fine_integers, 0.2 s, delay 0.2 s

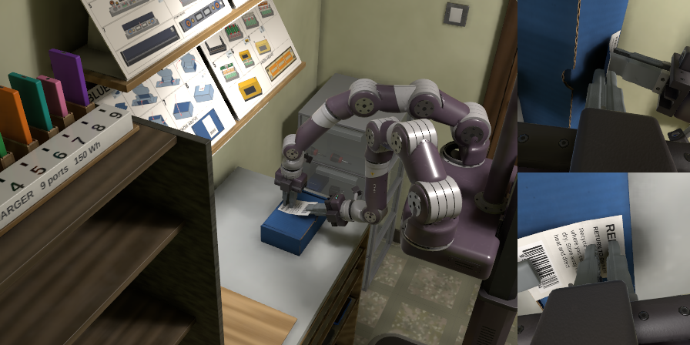R 540 -16 85, 3 0 -100, 100 -1 3, 12. L 458 -9 92, 93 -3 -35, 35 -1 94, 0. Base. Camera -89 1360 1347, 38 -70 -60, -88 -47 -1
54013,-1598,8479,22175,21878,305,1212,45823,-870,9208,14867,14439,9926,16,0,0,0

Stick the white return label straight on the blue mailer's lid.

54083,-1617,9496,22275,21833,429,3008,45749,-784,9265,14867,14434,9940,1016,0,1,0
